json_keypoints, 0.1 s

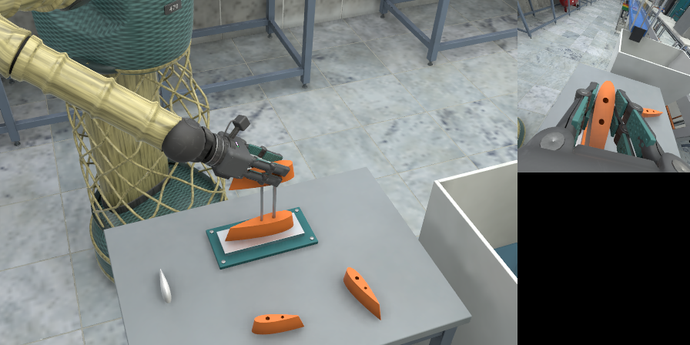R 790 -255 214, 39 72 -57, 88 -47 0, 30. Camera 1422 -1007 1104, -49 55 -68, 74 67 0
{"arm": {"points": [743.3, -341.3, 282.9, 767.9, -243.0, 214.1, 811.7, -266.3, 214.2]}}

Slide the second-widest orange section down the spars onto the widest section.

{"arm": {"points": [743.5, -342.0, 251.5, 781.2, -250.7, 182.7, 798.8, -260.1, 182.7]}}
